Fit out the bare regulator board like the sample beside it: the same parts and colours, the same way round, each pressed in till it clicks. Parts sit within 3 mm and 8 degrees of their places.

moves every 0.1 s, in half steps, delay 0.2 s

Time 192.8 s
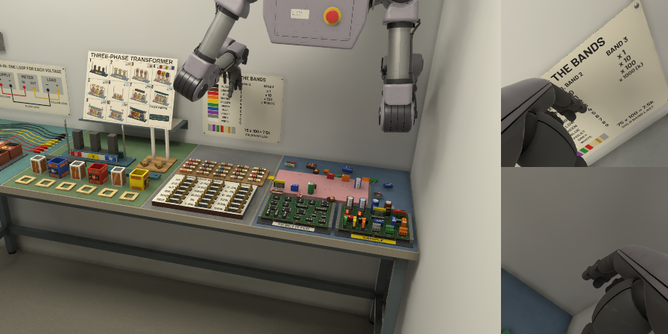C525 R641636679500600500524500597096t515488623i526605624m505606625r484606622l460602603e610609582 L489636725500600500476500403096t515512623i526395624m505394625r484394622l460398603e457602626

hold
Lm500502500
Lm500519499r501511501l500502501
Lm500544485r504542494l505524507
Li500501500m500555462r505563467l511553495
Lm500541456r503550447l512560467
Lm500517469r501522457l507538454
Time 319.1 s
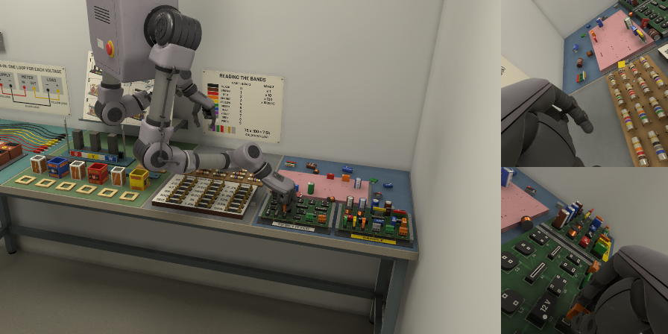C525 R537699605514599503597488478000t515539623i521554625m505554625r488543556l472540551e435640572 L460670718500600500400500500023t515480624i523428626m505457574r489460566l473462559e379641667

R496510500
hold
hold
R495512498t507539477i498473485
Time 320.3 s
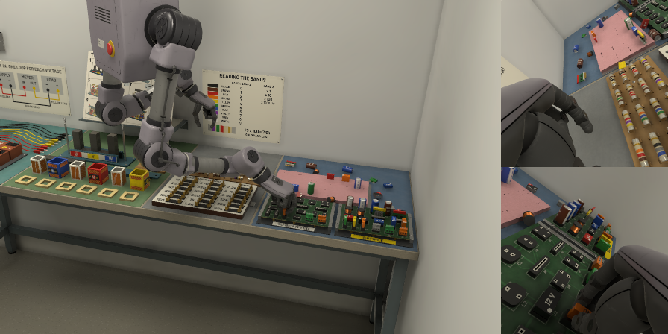C525 R537702605515599503597486479000t515540623i521555625m505555625r488543556l472540551e435639572 L461670717500600500400500500023t515480624i523428626m505457574r489460566l473462559e379641667

hold
hold
R486524498
R490516498
R496508500500500504500
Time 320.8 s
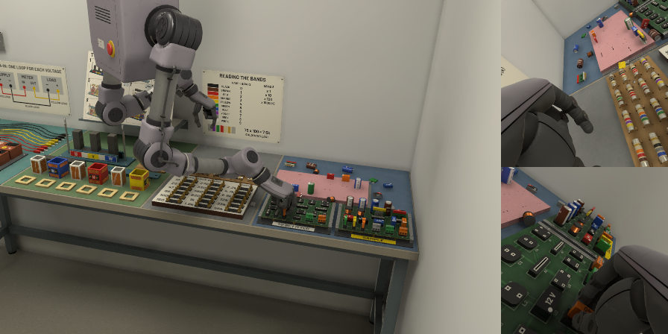C525 R537703605516599504597485479000t515541623i521556626m505556625r488543556l472540551e435639571 L461670717500600500400500500023t515480624i523428626m505457574r489460566l473462559e379641667

R500502500t505532483i498480491m500483490
R500502500t502512496i499493498m500494498
R500502500t500500499i500501500m500501500
Rt500500499
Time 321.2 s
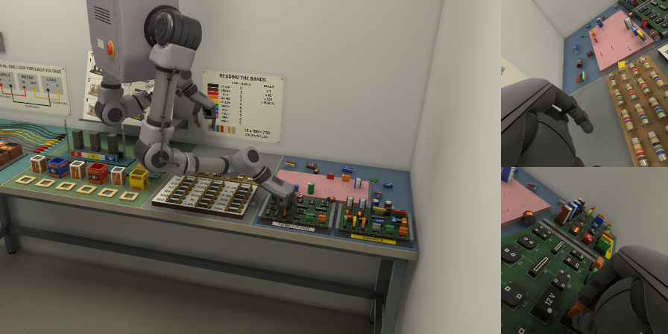C525 R537702605514599503597487479000t515541623i521556626m505555625r488543556l472540551e435640572 L460670717500600500400500500023t515480624i523428626m505457574r489460566l473462559e379641667

Rt500500499i500501499
Ri500501500m500501500
Rt500498500i500503500m500503500
Rt500494501i501506500m500506500r500499503l500499502
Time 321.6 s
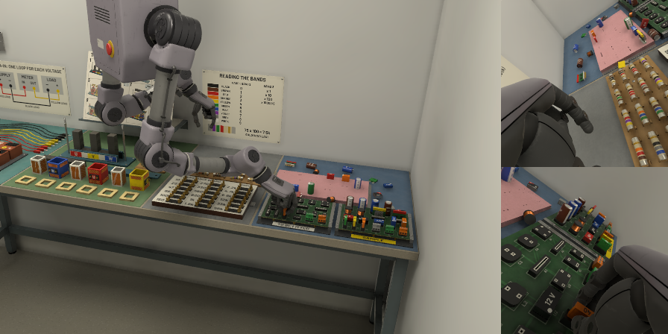C525 R537702605514599503597487479004t515538623i521558626m505557625r488543556l472540551e436640572 L460670717500600500400500500023t515480624i523428626m505457574r489460566l473462559e379641667

R500500500t500493501i500504499r500498506l501498505
Rt500495501m500502500r500497507l501498506
R500498500r500499506l500499505
R500492500r500500504l500500504
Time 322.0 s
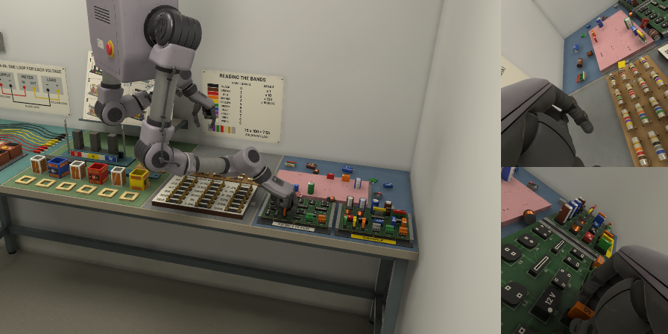C525 R537702605514599503597487479014t515533623i522563626m505563625r488541559l473539553e436640572 L460670717500600500400500500023t515480624i523428626m505457574r489460566l473462559e379641667

R500484500r500500503
R500470500
R500460500
R500448500
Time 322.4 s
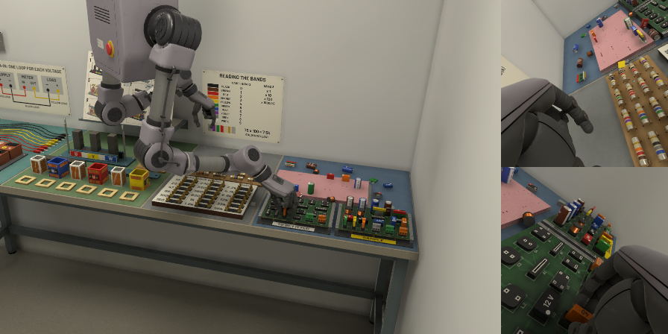C525 R537701605514599503597487479017t515531624i522563625m505562625r489540565l473538559e435640572 L460670717500600500400500500023t515480624i523428626m505457574r489460566l473462559e379641667

R500440500
R500434500
R500440500
R500462500
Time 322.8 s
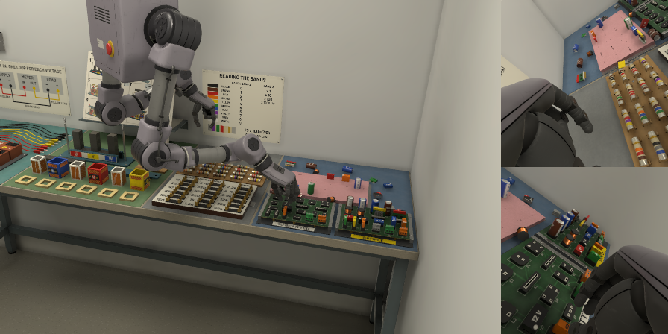C525 R537690605514599503597487479017t515531624i522563625m505562625r489540566l473538559e433639572 L460670717500600500400500500023t515480624i523428626m505457574r489460566l473462559e379641667

hold
hold
hold
hold
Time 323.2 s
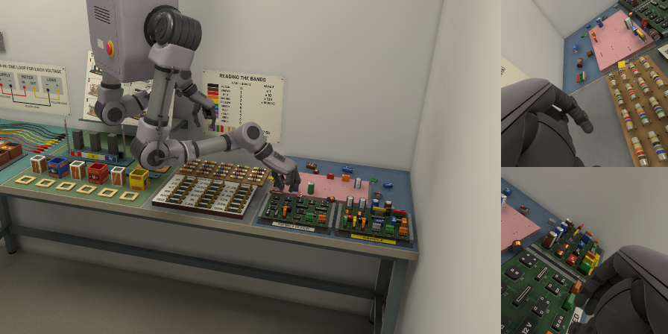C525 R537681605514599503597487479017t515531624i522563625m505562625r489540566l473538559e433639573 L460670717500600500400500500023t515480624i523428626m505457574r489460566l473462559e379641667

hold
R502500499
hold
R502500499
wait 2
B502499498
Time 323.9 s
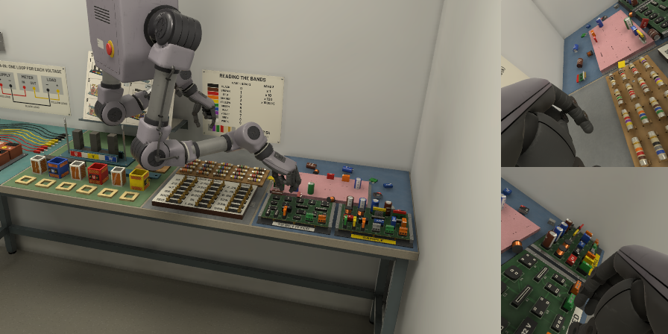C525 R537681605514599503597487479017t515531624i522563625m505562625r489540566l473538559e433639573 L460670717500600500400500500023t515480624i523428626m505457574r489460566l473462559e379641667

B506496491
B513492480
B520487469
B526483460
B532479451
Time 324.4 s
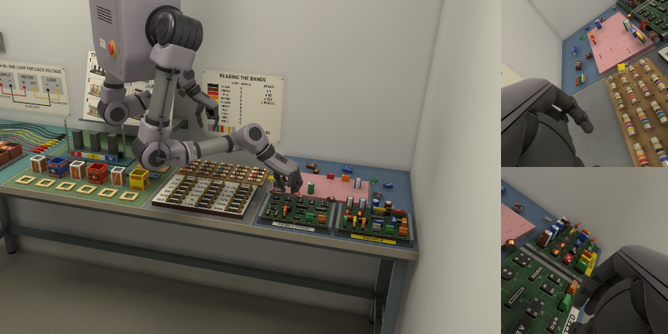C525 R539682602514599503596487476017t515531624i522563625m505562625r489540566l473538559e435639573 L465670716500600500400500503023t515480624i523428626m505457574r489460566l473462559e383641668

B537476443
B542472436
B545470431
B548467425
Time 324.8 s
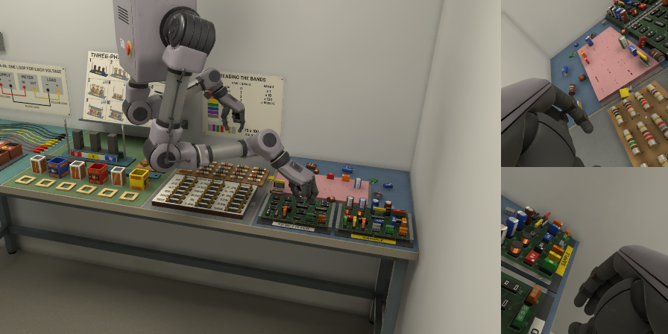C525 R551682584514599501592488463017t515531624i522563625m505562625r489540566l473538559e444639570 L495670708500600500402500517023t515480624i523428626m505457574r489460566l473462559e406641672

R502500499 B550465421
B550465420
B550465420
B550465420
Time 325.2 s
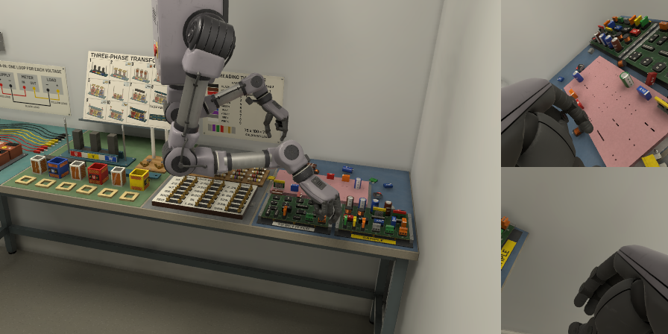C525 R565681554514599498581487443017t515531624i522563625m505562625r489540566l473538559e457639564 L537670688500600500408500539023t515480624i523428626m505457574r489460566l473462559e443641672

B550466422
B547467425
B544469430
B541472435
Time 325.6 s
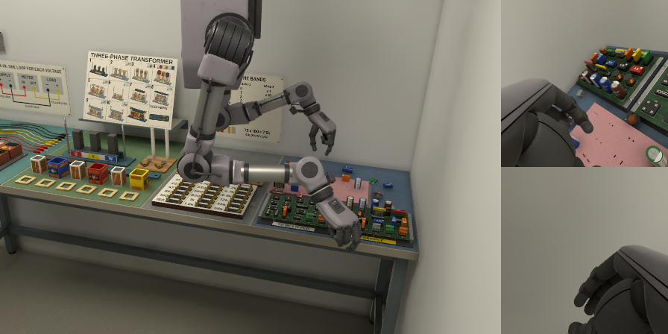C525 R572681519513599495566487426017t515531624i522563625m505562625r489540566l473538559e469639555 L576670656500600500420500559023t515480624i523428626m505457574r489460566l473462559e481641663

B536476444
B532480451
B525484461
B519488471
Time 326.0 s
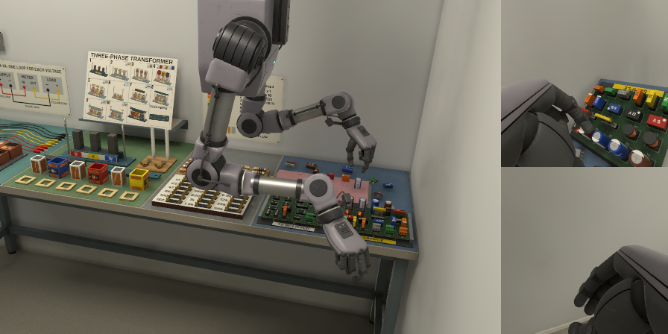C525 R571681490512599493550488414017t515531624i522563625m505562625r489540566l473538559e477639545 L602670623500600500433500574023t515480624i523428626m505457574r489460566l473462559e510641649

B513492481
B506497491
hold
hold
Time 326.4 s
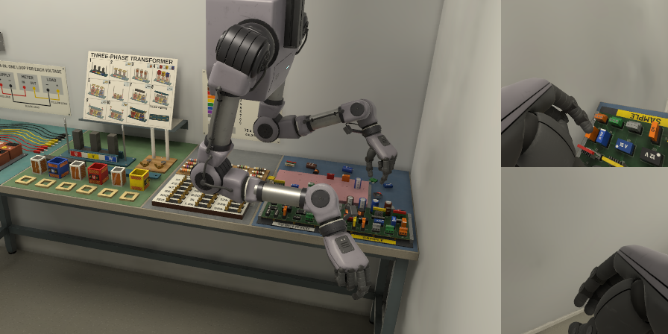C525 R568681477511599491542487410017t515531624i522563625m505562625r489540566l473538559e480639540 L611670607500600500439500580023t515480624i523428626m505457574r489460566l473462559e522641640

hold
hold
hold
hold
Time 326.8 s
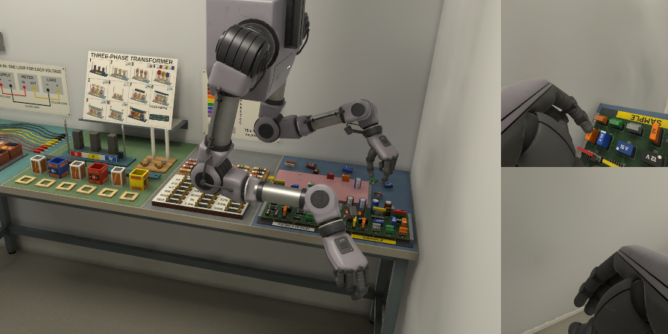C525 R568681476511599491541487410017t515531624i522563625m505562625r489540566l473538559e480639540 L611670606500600500440500580023t515480624i523428626m505457574r489460566l473462559e522641640

L518516536500504500500t501498501i500502500
L537534573500508500500t501496500i500504499
L545538596500510500500t500499500i500501500
L544540594500512500500t500499500
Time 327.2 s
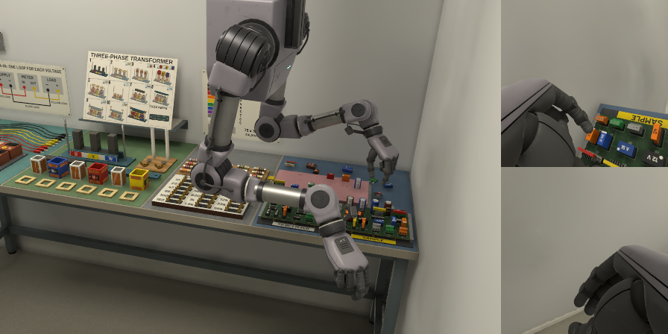C525 R568681476511599491541487410017t515531624i522563625m505562625r489540566l473538559e480639540 L613671608500600500441500581023t515480624i523428626m505457574r489460566l473462559e524641645

L542540589500512500500
L544540588499510498500
L545538590499510498500
L544538588500510500500
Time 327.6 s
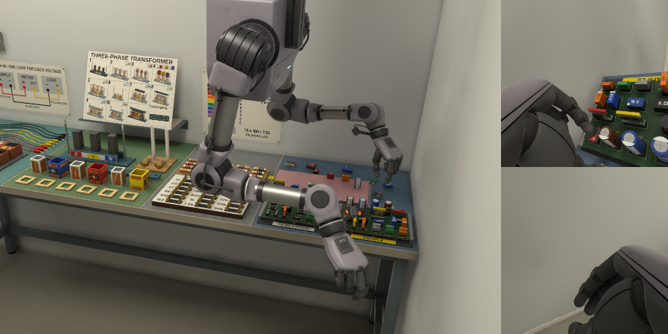C525 R568681476511599491541487410017t515531624i522563625m505562625r489540566l473538559e480639540 L622680627499600500448500586020t515478624i523429626m505457574r489460566l473462559e536632674

L543538586500510500500
L543538586500510500500
L541538587502510499500
L541540587502510499500
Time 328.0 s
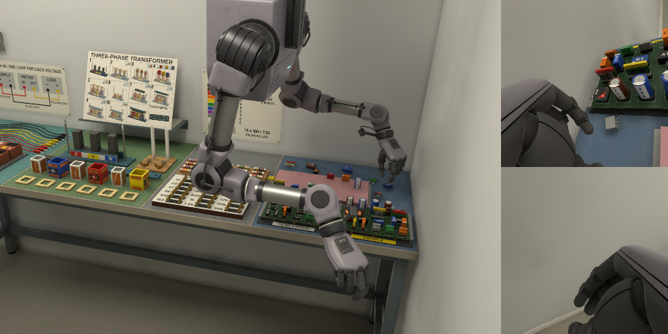C525 R568681476511599491541487410017t515531624i522563625m505562625r489540566l473538559e480639540 L632689647500600499455500589020t515478624i523429626m505457574r489460566l473462559e546624685

L544540588500510500500
L540536580500510500500
L526522552
hold
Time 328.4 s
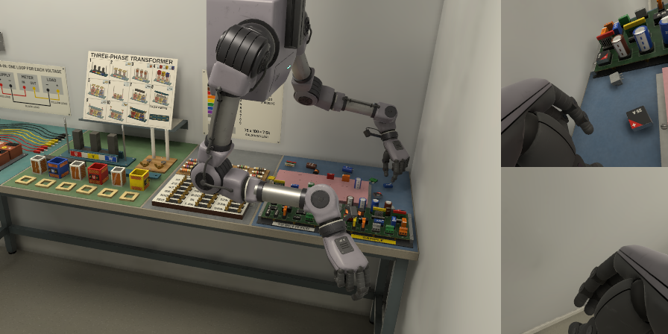C525 R568681476511599491541487410017t515531624i522563625m505562625r489540566l473538559e480639540 L640696663500600499461500592020t515478624i523429626m505457574r489460566l473462559e560621683

hold
hold
L501524502
L500546504
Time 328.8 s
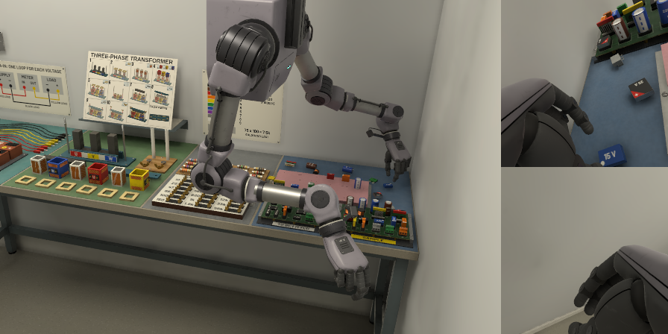C525 R568681476511599491541487410017t515531624i522563625m505562625r489540566l473538559e480639540 L645700672500600499464501593020t515478624i523429626m505457574r489460566l473462559e567620680

L498544501
L500530500
L500514500
L500506500
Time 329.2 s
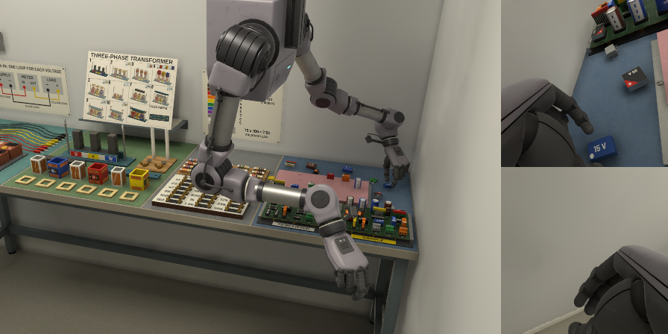C525 R568681476511599491541487410017t515531624i522563625m505562625r489540566l473538559e480639540 L645707672500600499464501593020t515478624i523429626m505457574r489460566l473462559e572621675

hold
Lt500498500i500502500
Lt500495500i500505500
hold
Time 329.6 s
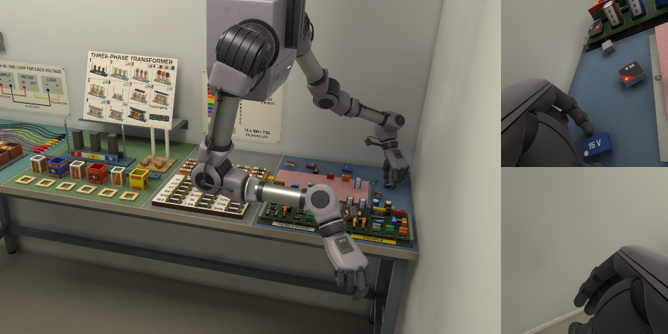C525 R568681476511599491541487410017t515531624i522563625m505562625r489540566l473538559e480639540 L645709672500600500464500593020t515478624i523429626m505457574r489460566l473462559e574621674

Lt500495500i500505500
Lt500496500i500505500
Lt500496500i500505500
Lt500496500i500505500
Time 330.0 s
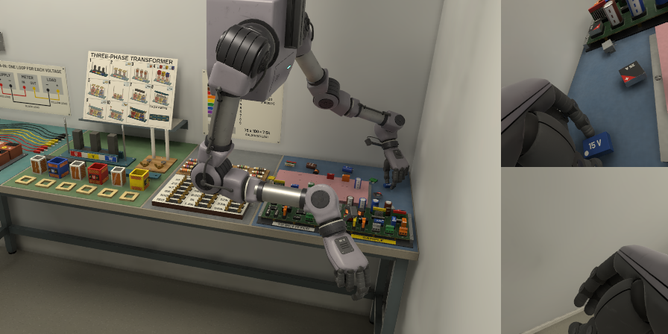C525 R568681476511599491541487410017t515531624i522563625m505562625r489540566l473538559e480639540 L645709672500600500464500593013t515473624i522434626m505457574r489460566l473462559e573621674

Lt500498500
Lt500496498i499505498
Lt501491497i499509496m500500497r500500497l500500498
Lt501487496i499512495
